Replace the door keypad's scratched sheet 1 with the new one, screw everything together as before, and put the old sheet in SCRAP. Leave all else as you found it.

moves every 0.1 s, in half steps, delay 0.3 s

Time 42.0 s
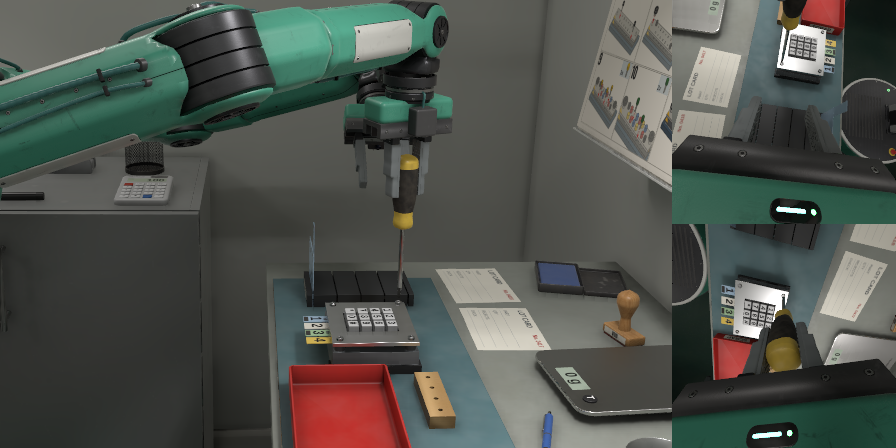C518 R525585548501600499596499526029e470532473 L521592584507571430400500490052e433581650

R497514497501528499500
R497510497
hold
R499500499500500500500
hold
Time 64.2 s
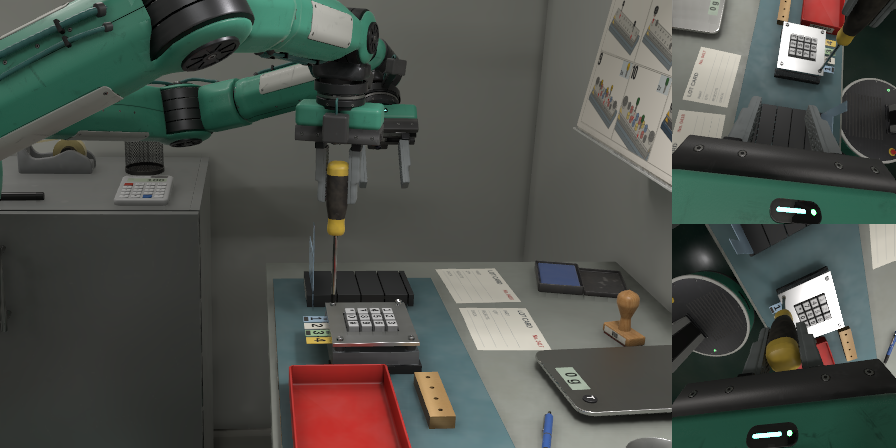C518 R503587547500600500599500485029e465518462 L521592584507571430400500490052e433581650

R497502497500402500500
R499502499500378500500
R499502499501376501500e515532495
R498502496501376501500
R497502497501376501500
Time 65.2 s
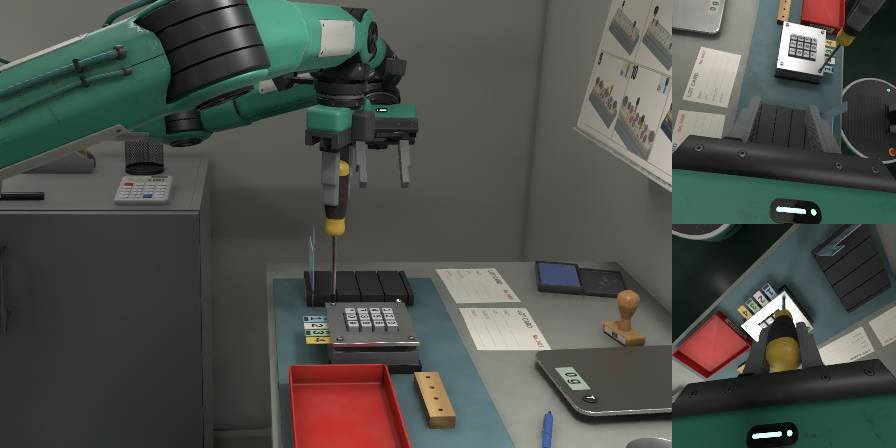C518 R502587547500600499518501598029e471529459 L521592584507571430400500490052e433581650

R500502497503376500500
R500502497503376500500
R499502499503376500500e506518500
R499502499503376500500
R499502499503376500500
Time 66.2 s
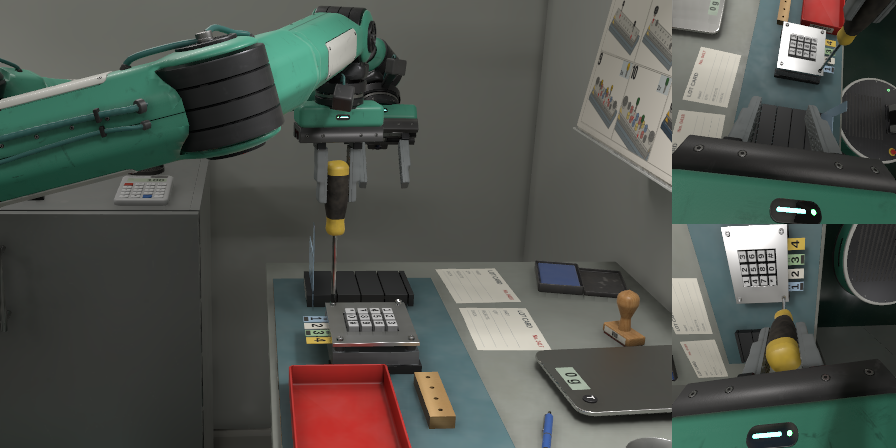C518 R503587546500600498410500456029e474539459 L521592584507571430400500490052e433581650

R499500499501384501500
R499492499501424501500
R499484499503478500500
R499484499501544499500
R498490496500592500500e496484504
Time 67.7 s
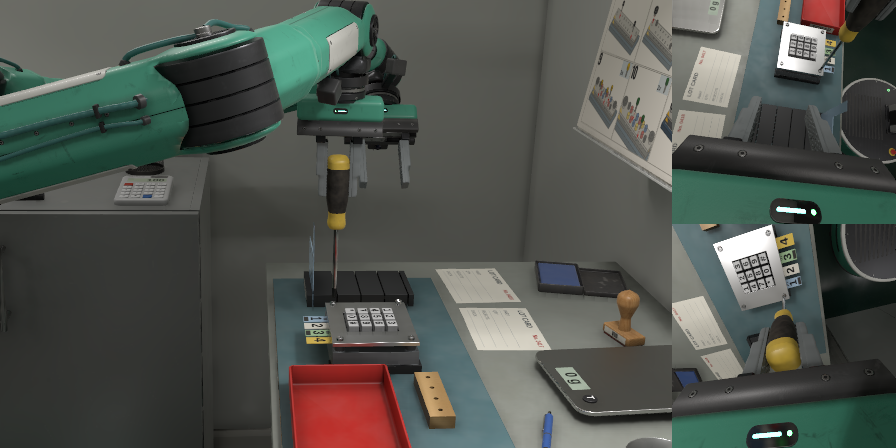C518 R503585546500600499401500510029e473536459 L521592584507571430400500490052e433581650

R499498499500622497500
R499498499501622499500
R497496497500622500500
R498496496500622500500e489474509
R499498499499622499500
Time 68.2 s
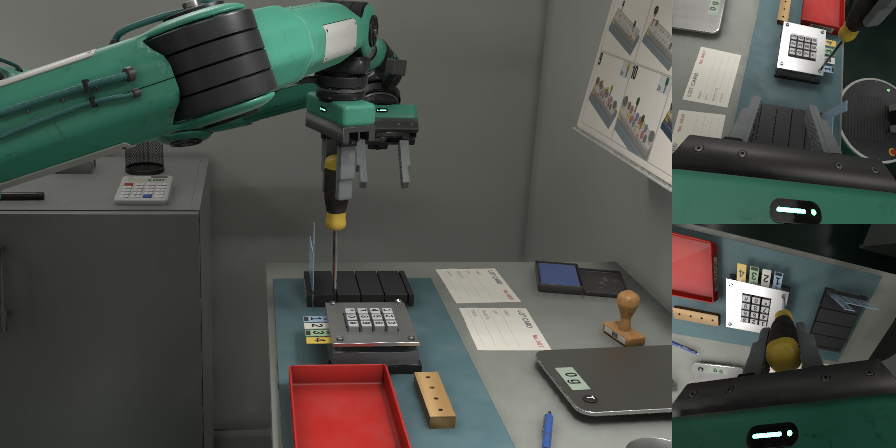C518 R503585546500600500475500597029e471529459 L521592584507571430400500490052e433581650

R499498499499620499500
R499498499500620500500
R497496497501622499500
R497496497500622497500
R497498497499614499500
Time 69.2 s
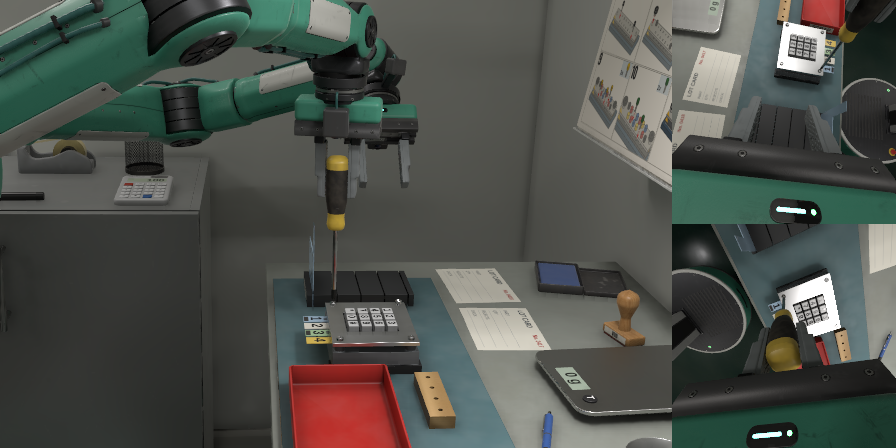C518 R503586547501600500599499485029e465517462 L521592584507571430400500490052e433581650

hold
R497502497500450500500
R497502497500402500500
R497502497501378501500
R500502497501376501500
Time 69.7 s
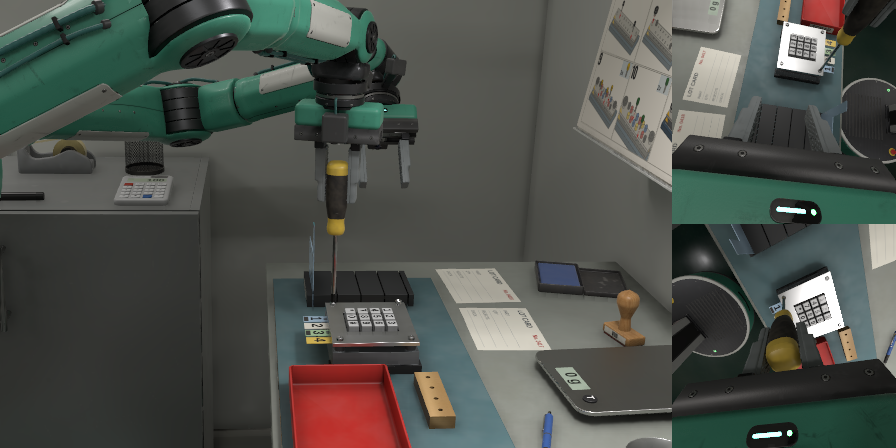C518 R503587547500600500600500496029e466518462 L521592584507571430400500490052e433581650

R500502497501376501500e514532497
R497502497500376500500
R497502497501376499500
R500502497501376501500
R500502497501376501500
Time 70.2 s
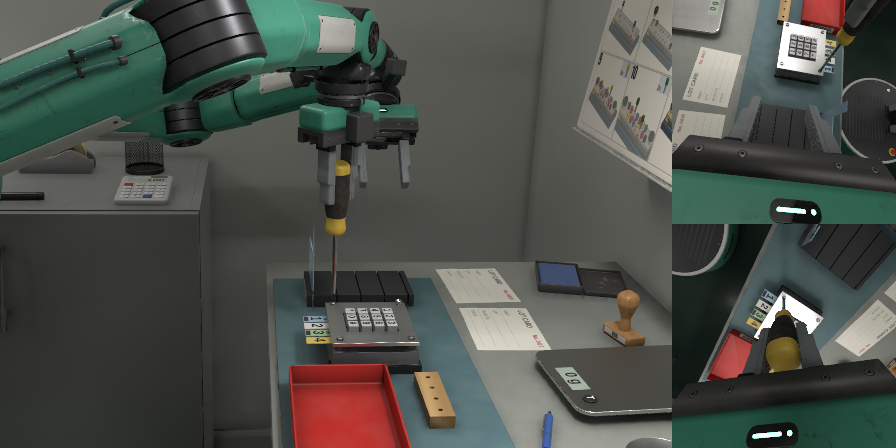C518 R502587547499600500549500587029e469526460 L521592584507571430400500490052e433581650

R500502497501376501500
R497502497503376500500
R500502497503376500500
R500502497503376500500
R500502497501378501500e507520501
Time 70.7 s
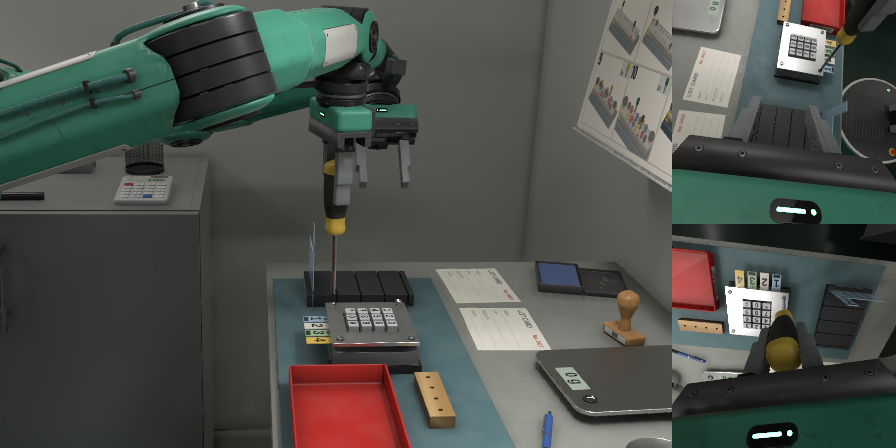C518 R502587546499600499444500583029e472533459 L521592584507571430400500490052e433581650

R499502499503376500500
R499502499503376500500
R500500497501376501500
R501500499501376501500
R499500499501376501500
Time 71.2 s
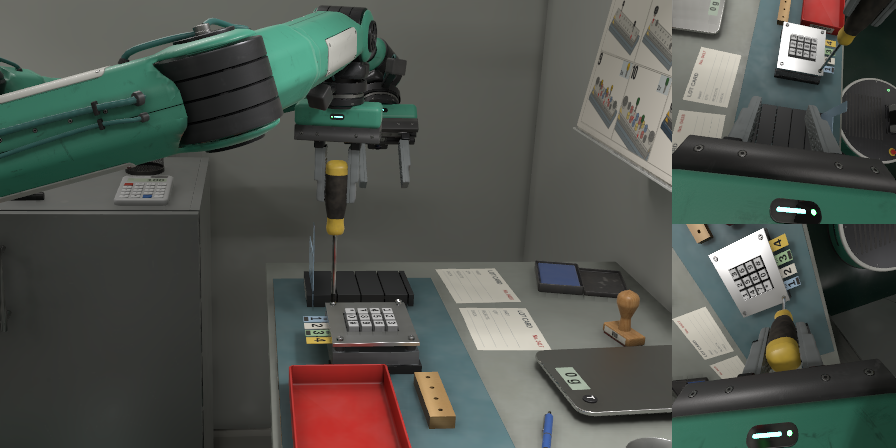C518 R502587546500600498401500488029e473537459 L521592584507571430400500490052e433581650

R499500499503376500500
R499500499503376500500
R499500499501384501500
R499492499501426501500
R499484499503478500500
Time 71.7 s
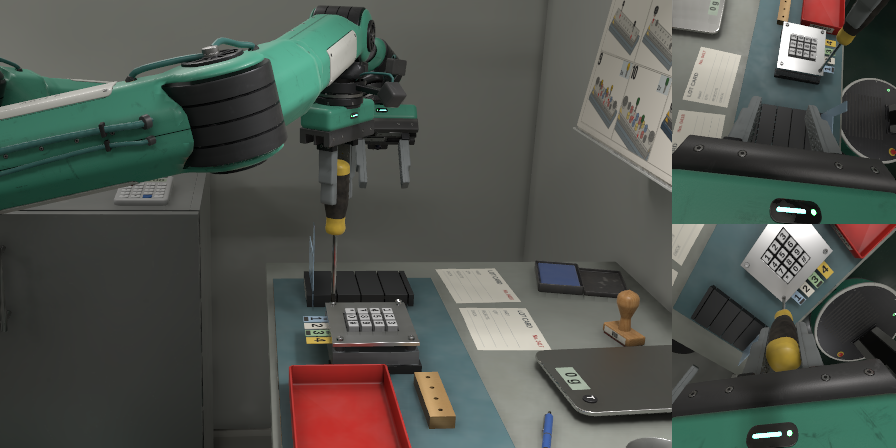C518 R503587546501600499466499406029e475542458 L521592584507571430400500490052e433581650

R499484499501542499500e496486502
R497490497500594500500e496484507
R497496497500618500500e496484507
R499498499500620500500
R497498497500620497500
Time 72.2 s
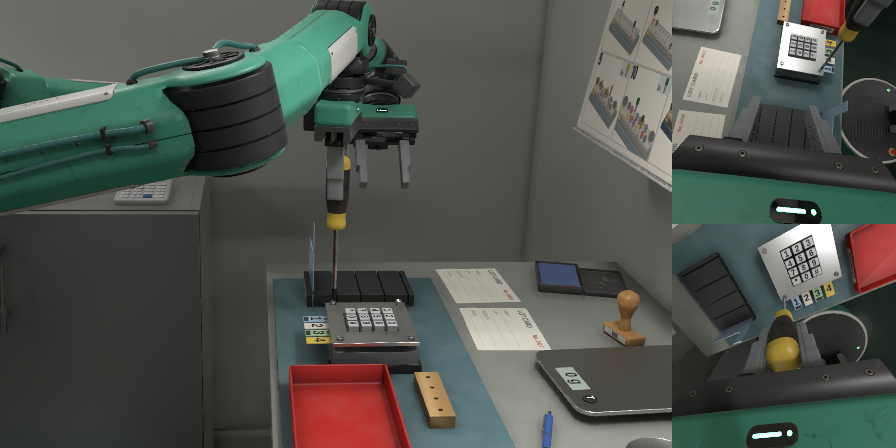C518 R503585546501600499465500406029e474541458 L521592584507571430400500490052e433581650

R497498497500622497500
R497496497501622499500
R500498497500622500500
R500498497500622500500
R497498497500622500500e493478507
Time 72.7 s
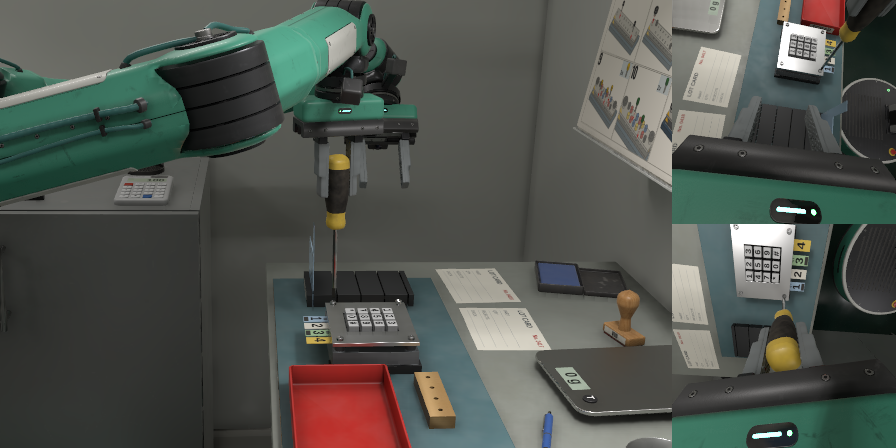C518 R503585546501600499401500488029e473536458 L521592584507571430400500490052e433581650

R497496497500622497500
R497496497499622499500
R499498499500622500500
R499498499500622500500
R499498499500622497500
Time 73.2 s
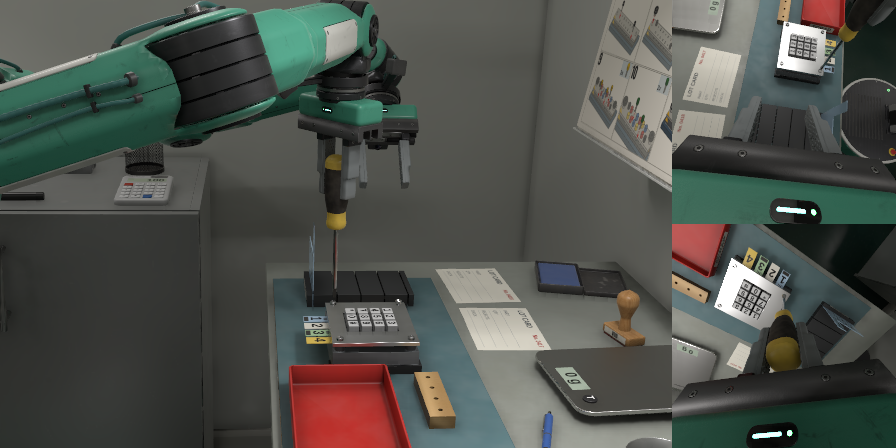C518 R503585546500600499445500583029e471531459 L521592584507571430400500490052e433581650

R496496499500622497500
R497498497500622500500
R497496497500622500500e488472510
R499498499500622500500
R499496499499622499500
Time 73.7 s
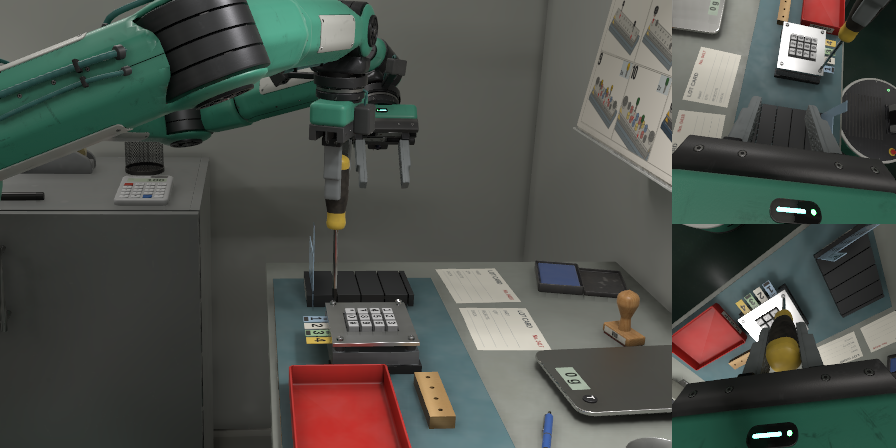C518 R502585546500600500550500587029e469525459 L521592584507571430400500490052e433581650

R500498497499620499500
R500498497501612499500
R497506497501572499500
R497514497500528500500
R497510497
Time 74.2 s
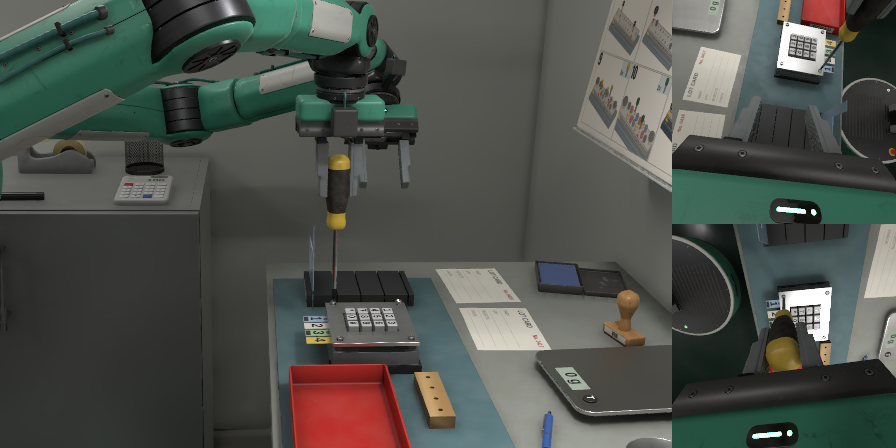C518 R503585547501600500600499498029e465517462 L521592584507571430400500490052e433581650

R499504499500500500500
hold
hold
R497502497500452500500
R497502497501402501500
R498502496501378501500
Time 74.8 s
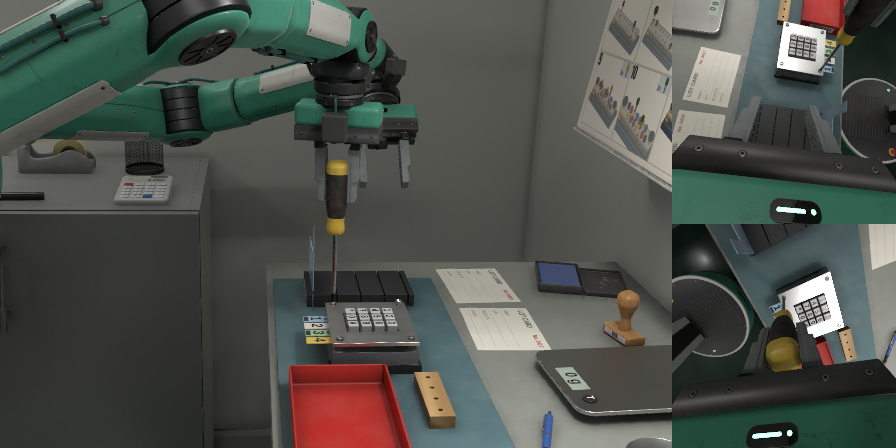C518 R503587547501600500599500485029e465517463 L521592584507571430400500490052e433581650

R498502496501376501500
R499502499501376501500
R499502499500376500500
R499502499500376500500e511528500
R498502496501376501500
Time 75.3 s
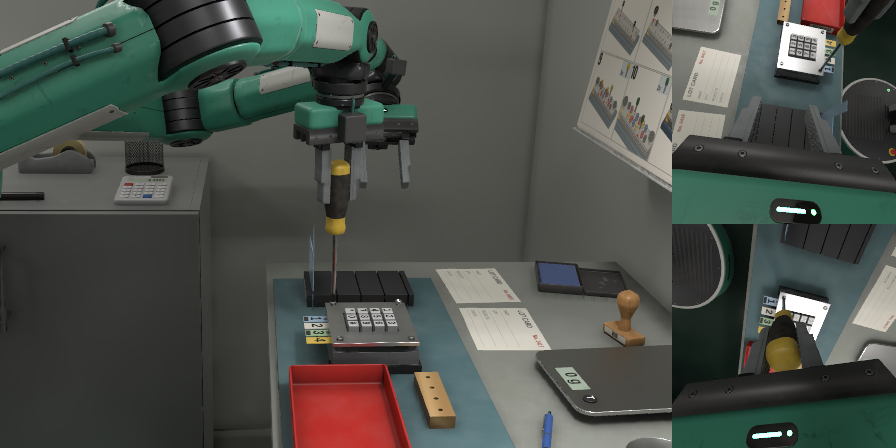C518 R502587546500600500575500566029e469524460 L521592584507571430400500490052e433581650

R498502496501376501500
R500502497501376501500
R500502497501376501500
R500500497503376500500
R498500496503376500500
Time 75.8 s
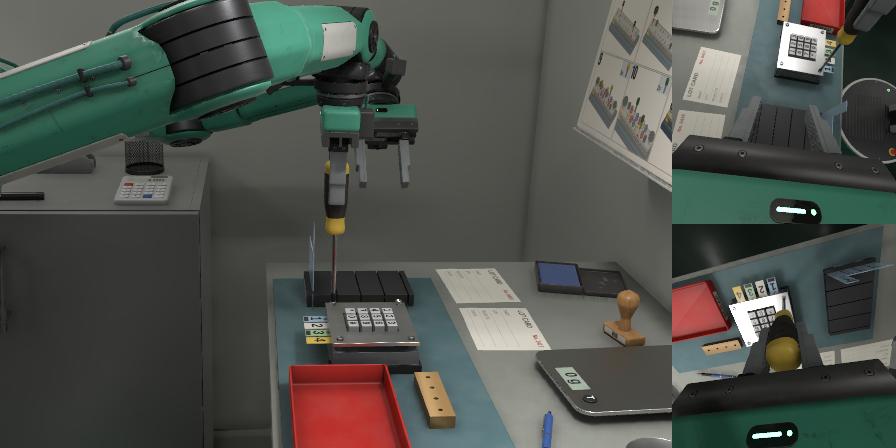C518 R502587546499600499474501597029e471531459 L521592584507571430400500490052e433581650

R500502497503376500500
R499500499501378501500e506520503
R499500499501378501500
R499500499501378501500
R499500499503378500500
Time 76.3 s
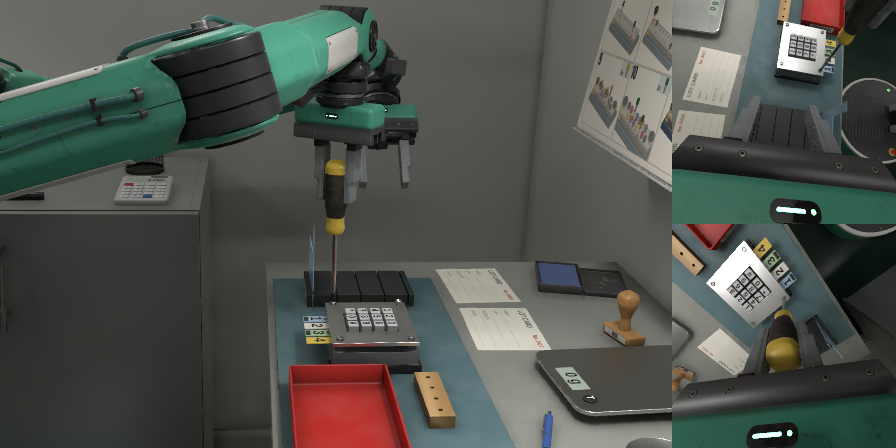C518 R503587546500600499402500520029e473536459 L521592584507571430400500490052e433581650

R500500497501378501500
R499500499501378501500
R499500499501378501500
R499500499501386501500
R499492499501426501500
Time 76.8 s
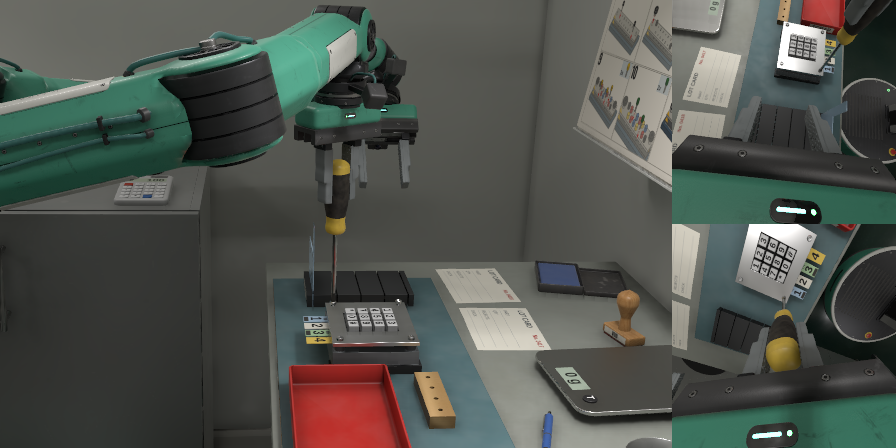C518 R503587546501600498438499422029e474541459 L521592584507571430400500490052e433581650

R499484499503480500500
R497484497501544499500e496484502
R497490497500594500500
R497496497500616500500
R499498499501620499500
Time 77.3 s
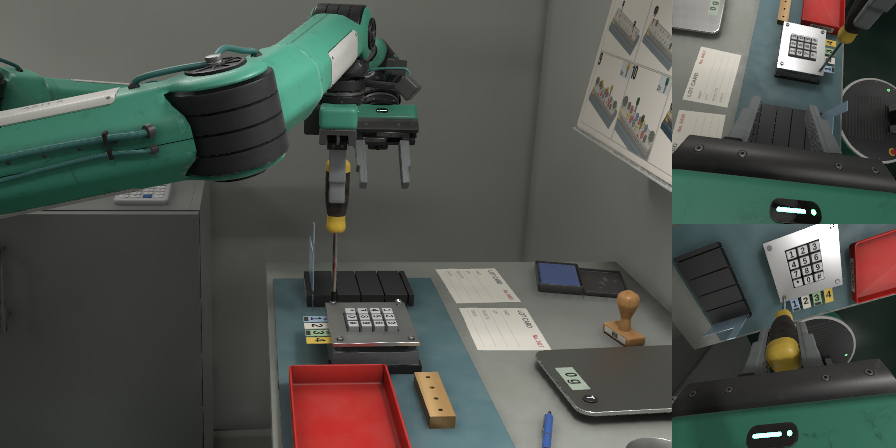C518 R503585546501600500493500400029e475541458 L521592584507571430400500490052e433581650

R498498496500622497500
R498498496499622499500
R497496497500622500500e494482506
R497498500501622499500
R499496499501622499500
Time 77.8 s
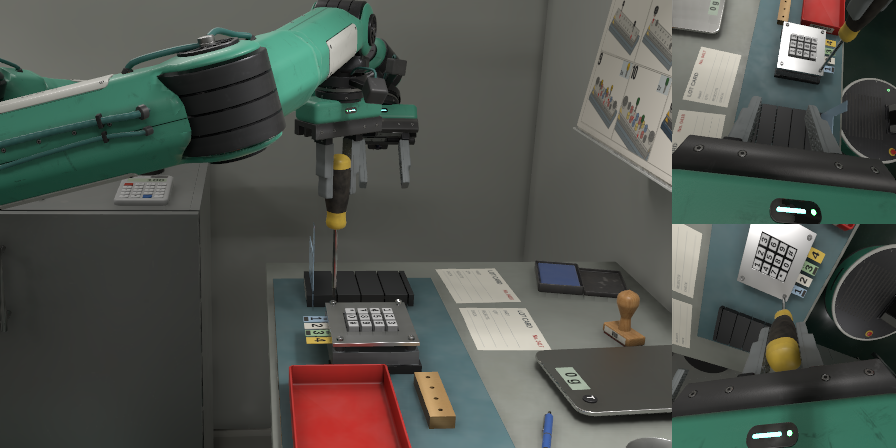C518 R503585546501600499415500447029e474538458 L521592584507571430400500490052e433581650

R497498497500622500500
R497498497500622500500
R497498497499622499500
R499496499499622499500e490476507
R499496499499622499500
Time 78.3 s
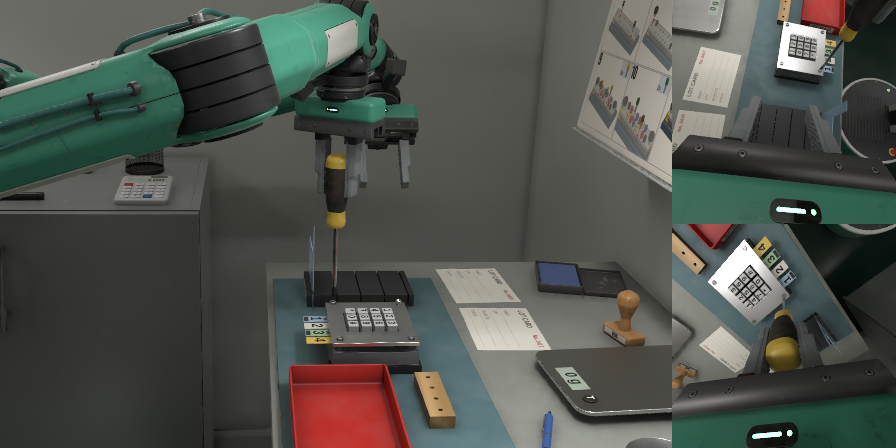C518 R503585546499600499421500561029e472532459 L521592584507571430400500490052e433581650

R499498499501622499500
R497498497501620499500
R497498497500622500500
R499496499499622499500
R499496499499622499500e486470514
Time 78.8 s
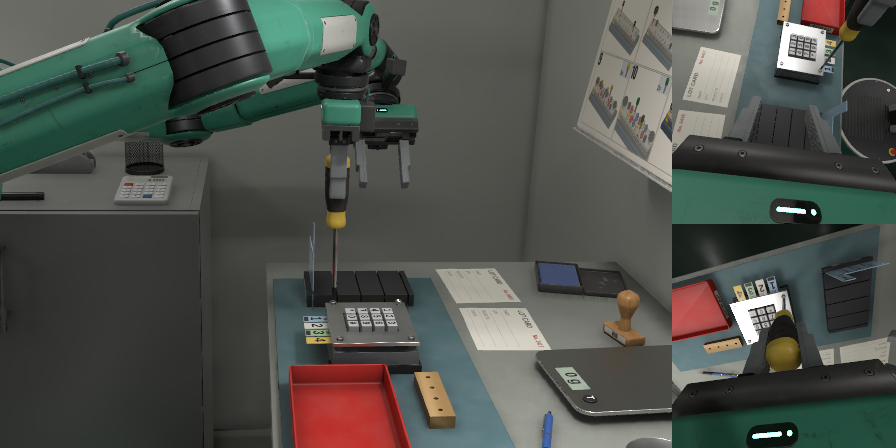C518 R503585547500600500519500598029e469526459 L521592584507571430400500490052e433581650

R499496499500622500500
R497498497500622500500
R498500496500614500500
R500506497500572497500
R499514499501528499500
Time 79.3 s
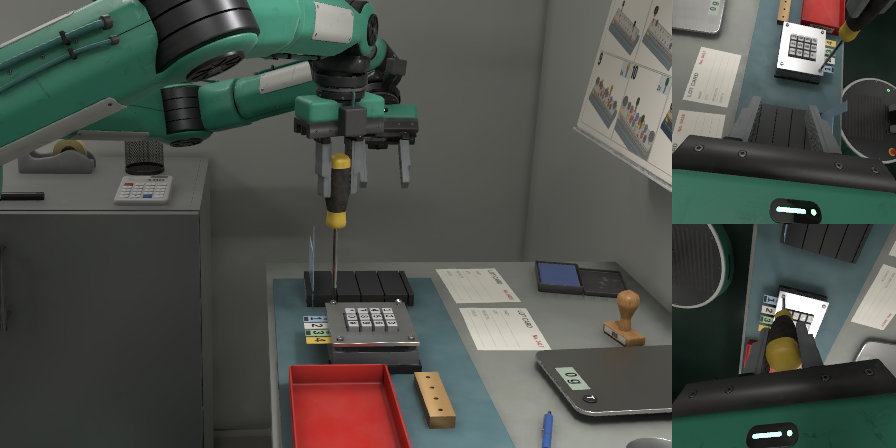C518 R503585547500600501596500528029e466518462 L521592584507571430400500490052e433581650

R497510497500504500500
hold
hold
R499502499500450500500
R499500499500402500500
